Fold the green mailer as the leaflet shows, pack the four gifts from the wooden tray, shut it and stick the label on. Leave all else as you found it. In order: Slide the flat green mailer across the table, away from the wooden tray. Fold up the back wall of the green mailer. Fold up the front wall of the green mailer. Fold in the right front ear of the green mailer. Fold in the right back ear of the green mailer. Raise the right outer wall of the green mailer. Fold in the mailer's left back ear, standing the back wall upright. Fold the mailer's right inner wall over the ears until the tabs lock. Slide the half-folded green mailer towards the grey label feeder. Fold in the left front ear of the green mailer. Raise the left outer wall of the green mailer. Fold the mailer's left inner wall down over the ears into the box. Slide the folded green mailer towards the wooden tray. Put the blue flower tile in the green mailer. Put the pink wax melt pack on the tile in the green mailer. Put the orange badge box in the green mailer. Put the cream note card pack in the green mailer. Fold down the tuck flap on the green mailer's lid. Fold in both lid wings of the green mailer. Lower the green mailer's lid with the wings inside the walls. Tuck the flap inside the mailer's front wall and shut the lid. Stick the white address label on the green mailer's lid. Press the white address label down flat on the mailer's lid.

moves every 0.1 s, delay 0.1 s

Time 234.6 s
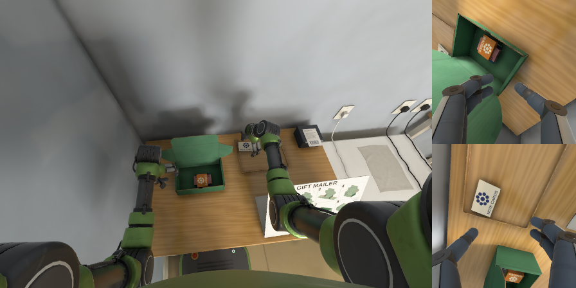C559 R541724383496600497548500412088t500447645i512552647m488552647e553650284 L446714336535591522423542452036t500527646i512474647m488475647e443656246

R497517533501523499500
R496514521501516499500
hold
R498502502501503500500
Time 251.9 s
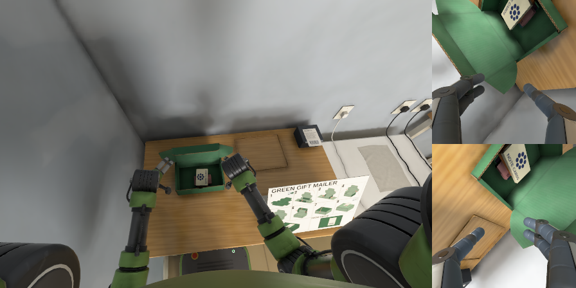C559 R518709346479580555421453538066t500458645i512541647m488541647e557655246 L442698339517566573439565455066t500542645i512459647m488459647e443653219

R504501508509479494500 L488514505510516515500
R503502508509479494500 L488514505510516515500
R503503509509479494500 L488515505511517514500
R504504509509479494500 L487515505511517514500
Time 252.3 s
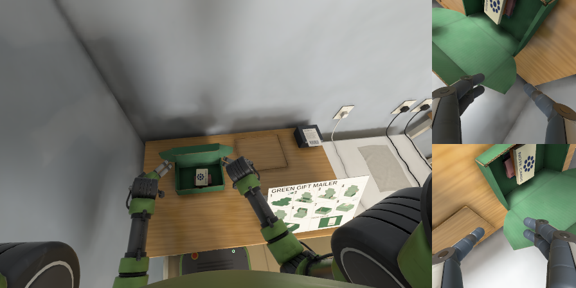C559 R519709348471578556412455516066t500458645i512541647m488541647e558655243 L438703340520561576423558473066t500542645i512459647m488459647e444652216

R504504510509479494500 L487514506511517514500
R503503511509479495500 L488513507510517514500
R503503512509479495500 L489512510510518513500
R502503514509479495500 L490511515509519511500
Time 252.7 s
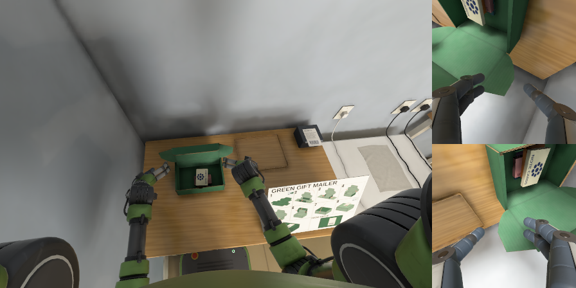C559 R519710353461574555408462486066t500458645i512541647m488541647e558655240 L434708343527555579411545499066t500542645i512459647m488459647e447652216

R501503518509479496500 L490509520507520510500
R500502524508478496500 L491505527505522507500
R498501529508479497500 L494502532503522505500
R492500531508481499500 L502499532502520503500
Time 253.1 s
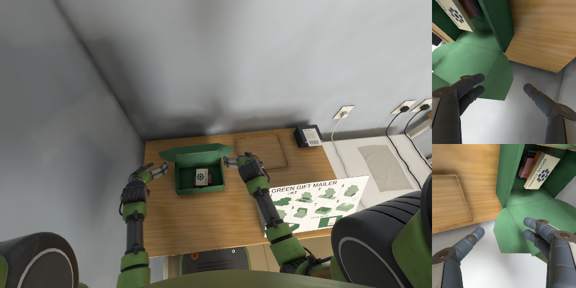C559 R519712359451571551414469460066t500458645i512541647m488541647e556655241 L431712350539552576409534524066t500542645i512459647m488459647e448654223

R485500527507484501500 L513498528501517502500
R476499516507490503500 L525498519500511501500
R471498505506496504500 L531498510
R478498498 L525498503500502500500
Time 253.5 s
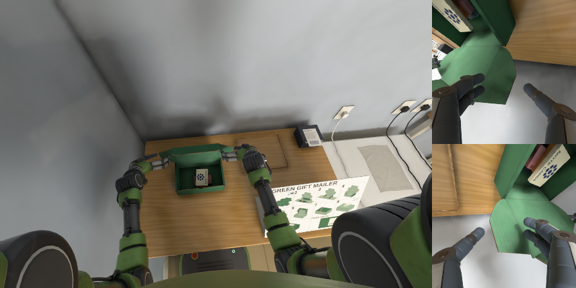C559 R515712367442567546423473442066t500458645i512541647m488541647e554656248 L434712359553552567415531543066t500542645i512459647m488459647e445655234

R488498497
hold
R499500499500500501500
hold
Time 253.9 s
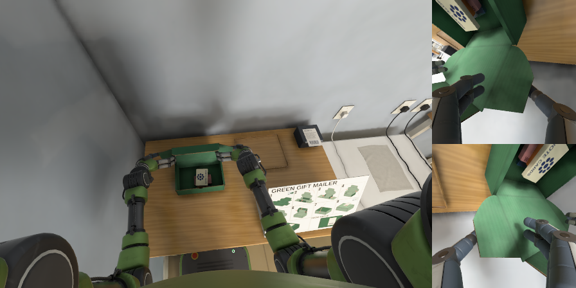C559 R509711368440564548424473440066t500458645i512541647m488541647e554656249 L440711360554552566416531544066t500542645i512459647m488459647e445656234

hold
R500499499501501501500 L501500499500499500500
R500499499503506503500 L504500498499493500500
R499499499504512506500 L506500498499486499500
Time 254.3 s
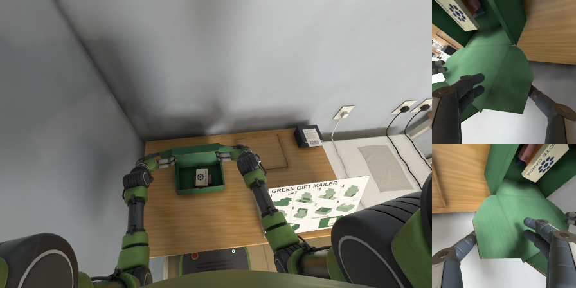C559 R509712367439563548424473440066t500458645i512541647m488541647e554656248 L440711360554552566416531544066t500542645i512459647m488459647e445655234

R498500500505517507500 L508499498499481499500
R497500499505519507500 L508499497499479499500
R497500497504521506500 L507499496500478500500
R497500495503521504500 L506499495500478500500
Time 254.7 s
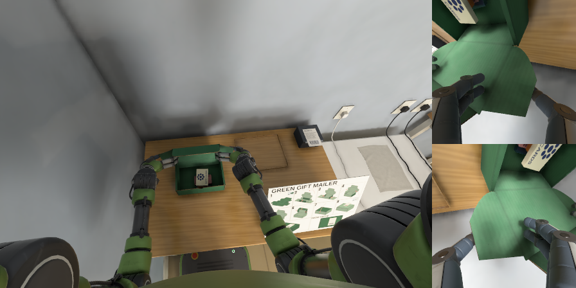C559 R508711368444556561418470452066t500458645i512541647m488541647e555656247 L442712360541553574409532527067t500543645i512459647m488459647e444655231

R496499492502522502500 L506499492501478500500
R495499489501521501500 L508499490501479499500
R493498483501518501500 L511498485501483499500t500498501
R491499477501512500500 L515498480501489500500
